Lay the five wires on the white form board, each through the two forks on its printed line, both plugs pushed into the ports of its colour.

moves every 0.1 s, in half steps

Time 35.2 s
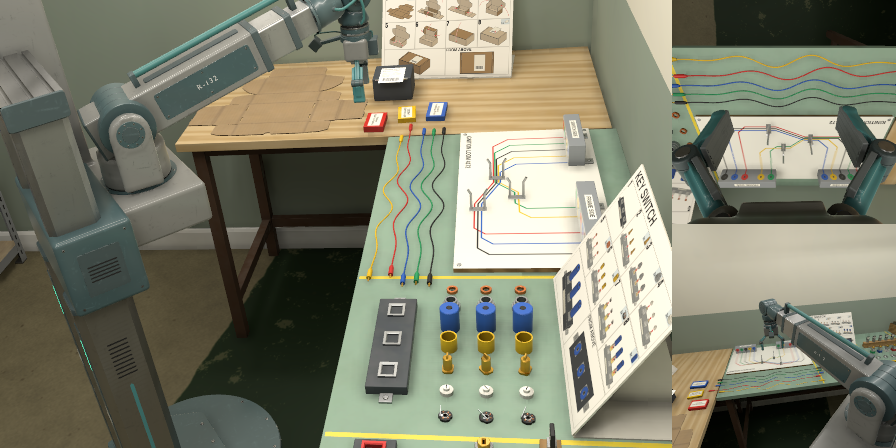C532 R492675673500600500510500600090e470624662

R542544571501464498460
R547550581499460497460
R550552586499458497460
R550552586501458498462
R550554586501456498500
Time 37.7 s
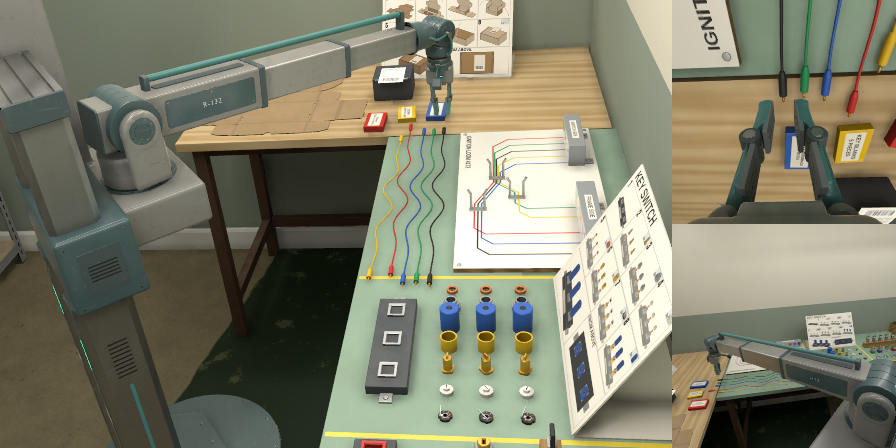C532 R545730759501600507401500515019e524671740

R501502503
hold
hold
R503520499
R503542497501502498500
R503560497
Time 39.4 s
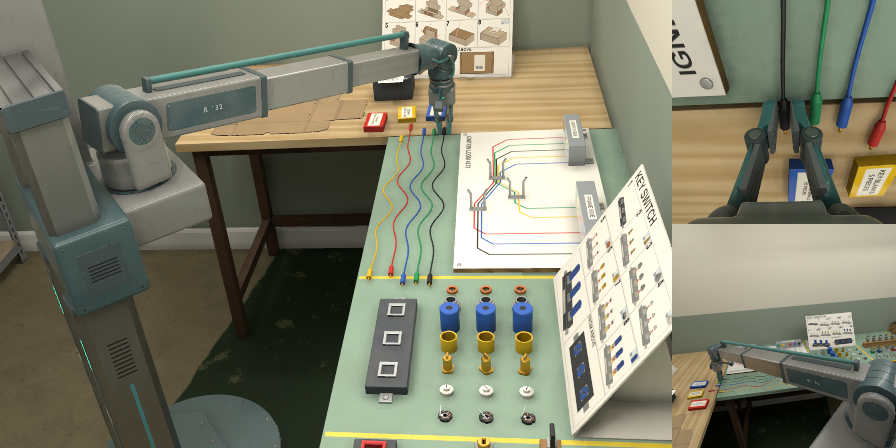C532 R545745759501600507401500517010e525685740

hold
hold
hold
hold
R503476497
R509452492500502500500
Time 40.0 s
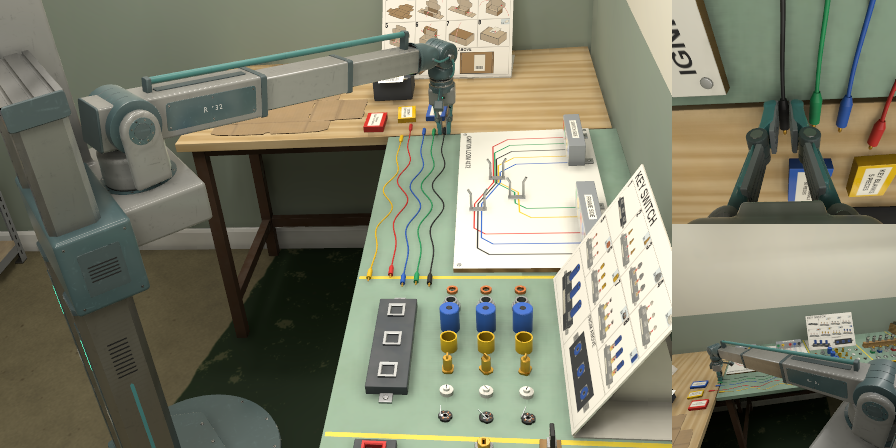C532 R545745759501600507401500517009e525684740

R525432481500512500500
R542430469500524500500
R555450461500536500500
R560474459500542500500
R562490457500546500500
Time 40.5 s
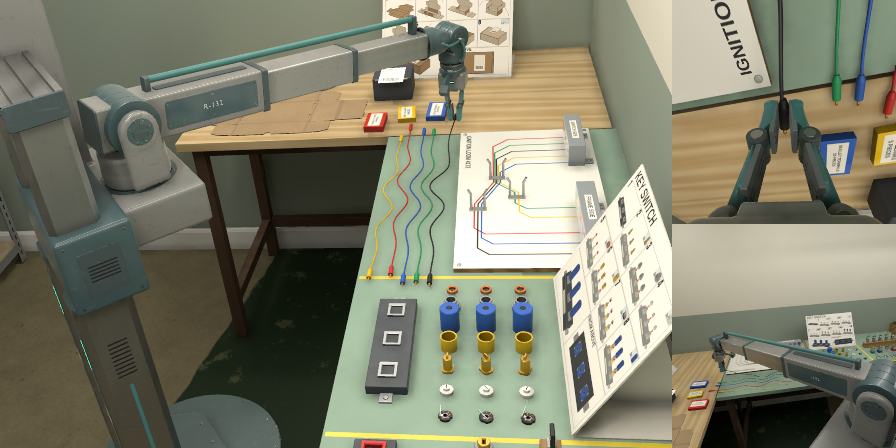C532 R554732752503600507406500535009e532673734

R562494457500546500500
R561496455500546500500
R561496457500546500500
R561498457500546500500
R562498457501544498500
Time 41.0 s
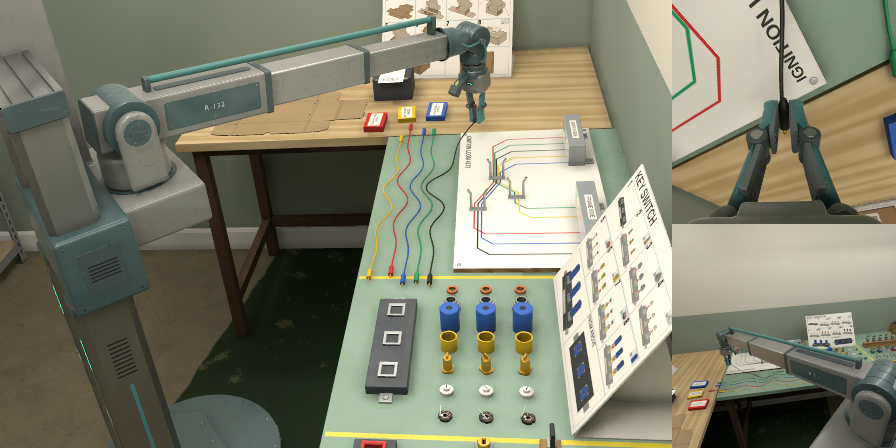C532 R568731742505600505424500565010e544672726

R561498457501544498500
R561500455500546500500
R561502457500546500500
R561502457500546500500
R561504457500546500500
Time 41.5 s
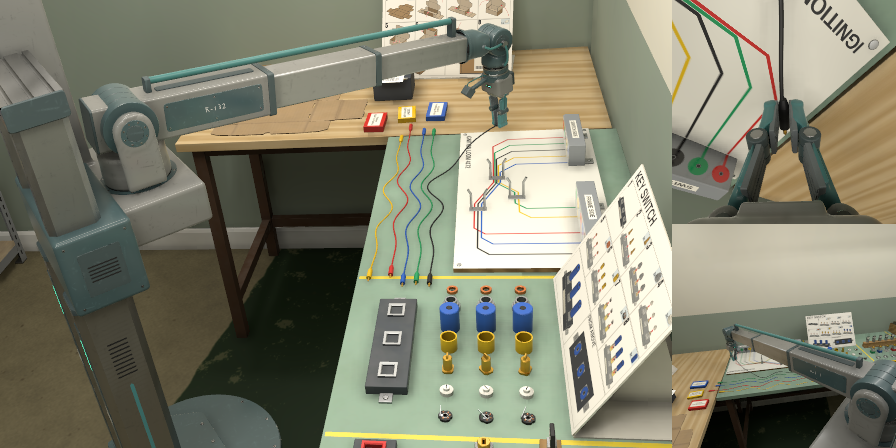C532 R580731733506600504448500586010e555672718

R559504456500546500500
R559506456500544500500
R559506456500544500500
R560506459500546500500
R561506457500546500500
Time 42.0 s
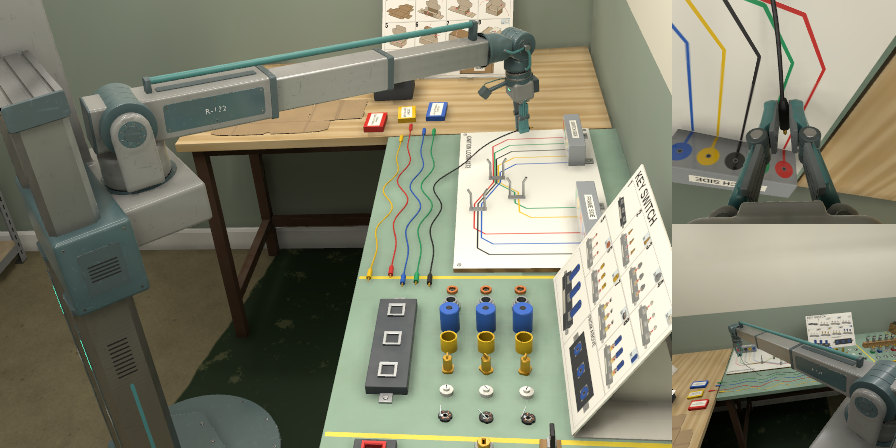C532 R594733722507600502484500599010e567673711

R561508457500544500500
R560508459500540500500
R557508462500534500500
R550508470500524500500
R532506481500514500500
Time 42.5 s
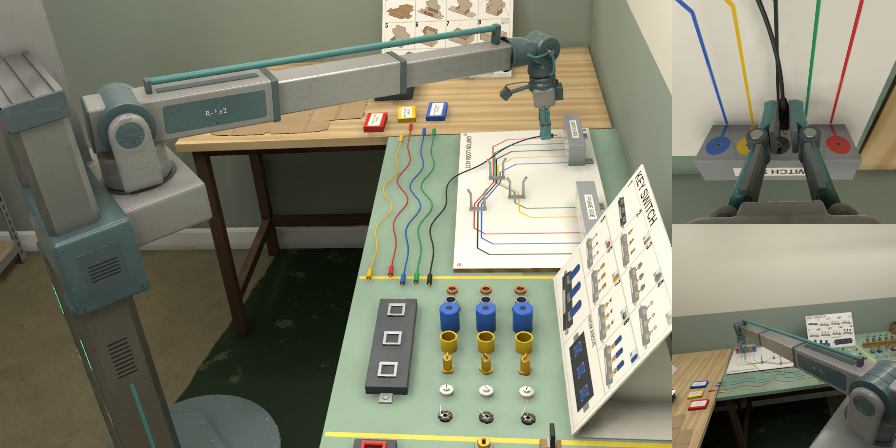C532 R607734713507600500513500599010e579675704

hold
hold
hold
R505500497
R511500497
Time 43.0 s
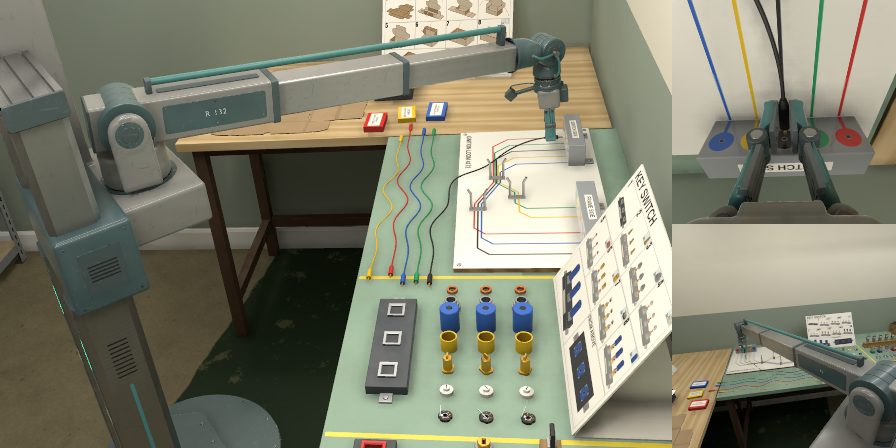C532 R608735712507600499516500599010e581675703

R516500495
R520500496
R525500495
R528500497
R531500495
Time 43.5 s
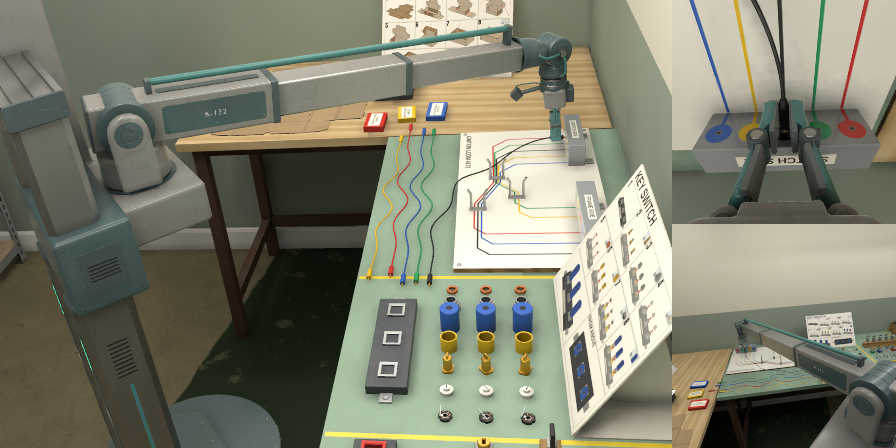C532 R612735711506600499516500599009e585676703

R533500496
hold
hold
hold
R513500498
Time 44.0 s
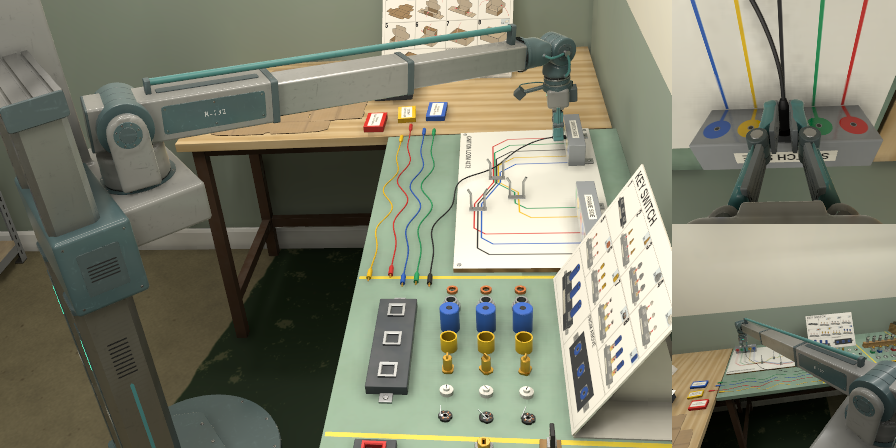C532 R613735711505600499516500599009e588676703

R504500499
R500500500
R496500501
hold
R496500499
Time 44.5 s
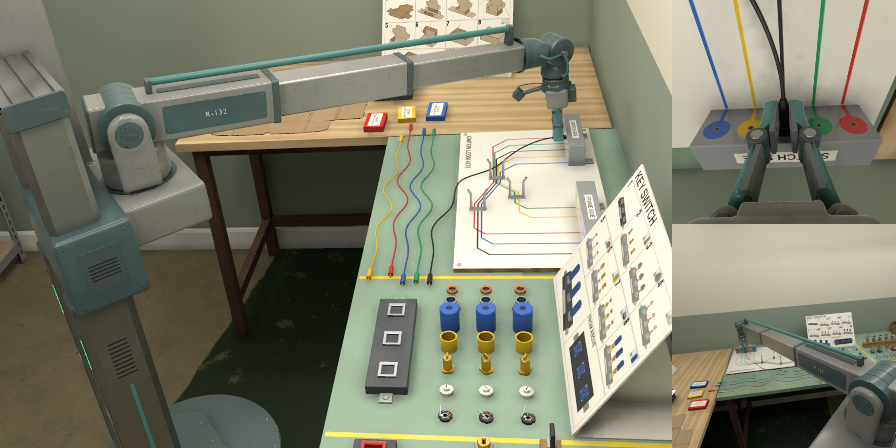C532 R613735711507600500516499599009e586675702

hold
hold
R496500499500500500510
hold
hold
hold
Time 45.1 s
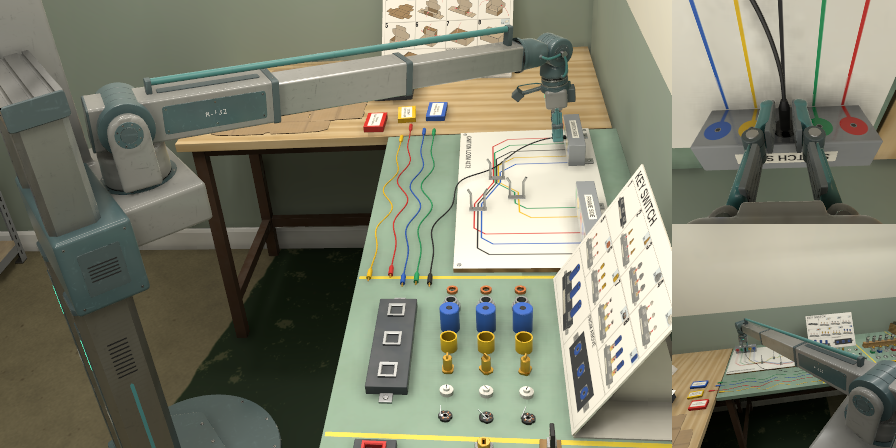C532 R612735711507600500516499599020e585676702

hold
hold
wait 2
R499478497500502500500
R493456489500504500500
R473448462500514500500
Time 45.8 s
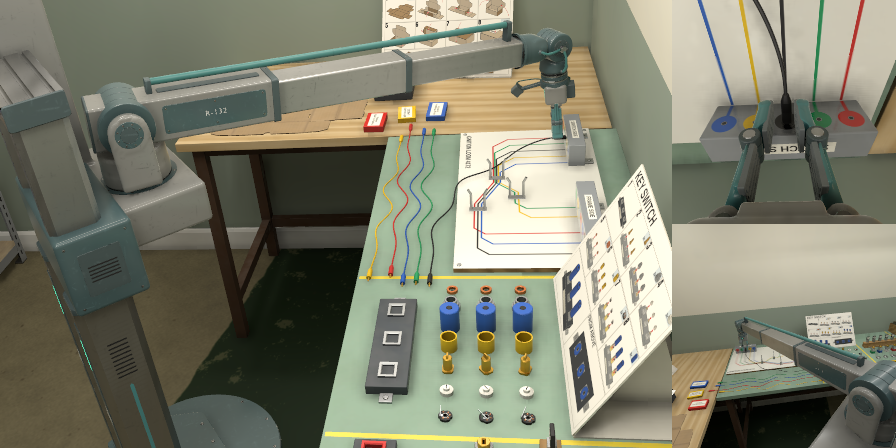C532 R612730710507600499517499599020e585673702

R448456433500524500500
R433470409500532500500
R426478400500536500500
R423484395500538500500
R422486397500538500500
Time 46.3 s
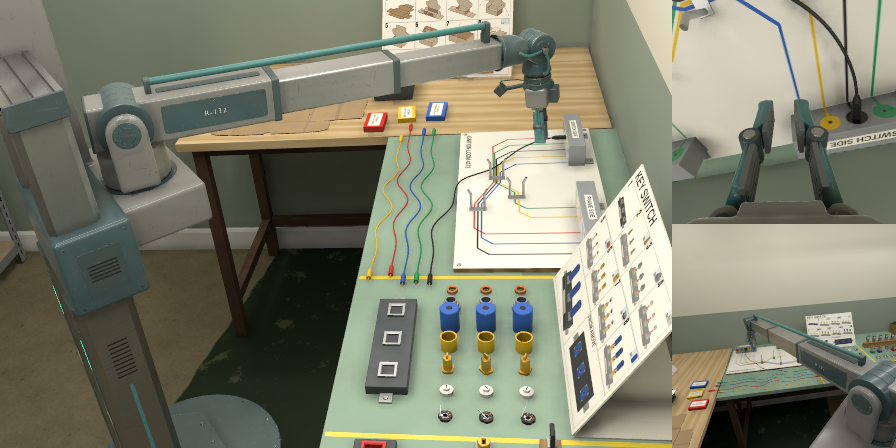C532 R596724690507600498541499591020e570666686

R421488394499538502500
R423490395499536502500
R423492395497538501500
R423492395498538499500
R421494396500538500500
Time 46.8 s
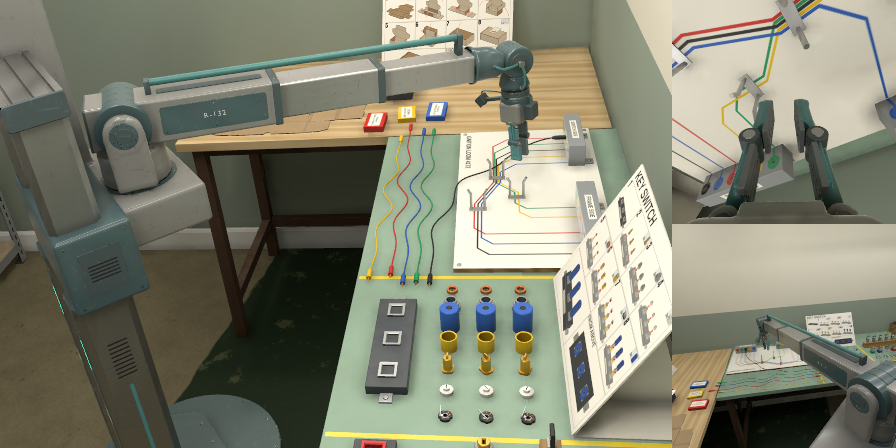C532 R579722667506600496566499575020e553664666

R421498394500538500500
R423502395500536500500
R423504395499536502500
R422506397499538502500
R422508397499538502500
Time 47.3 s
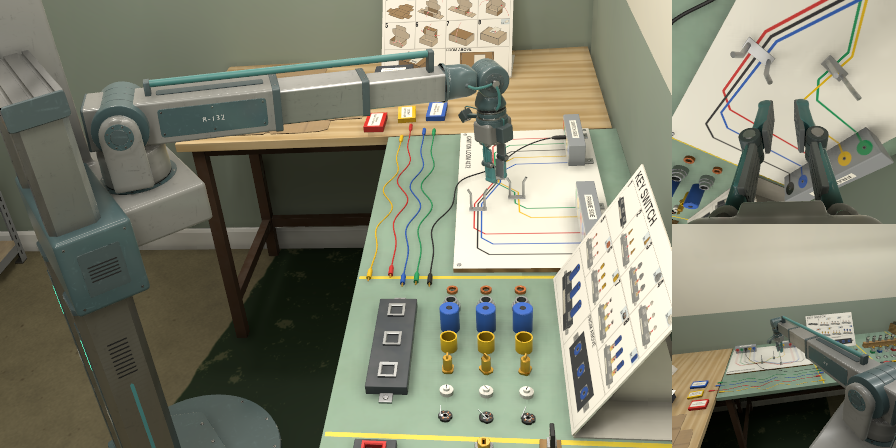C532 R561723644504600495584500554020e535664646

R423512395500538500500
R423514395500536500500
R423514395498538499500
R422514397498538499500
R422514397500538500500
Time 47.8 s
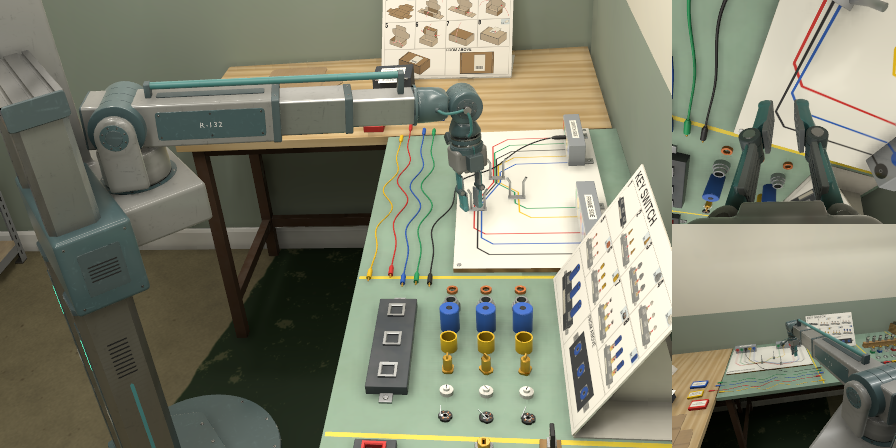C532 R543726621503600493596499527020e518666626

R422516397499536502500
R423516395499536502500
R423514395499536502500
R424514397500538500500
R427514402498536499500
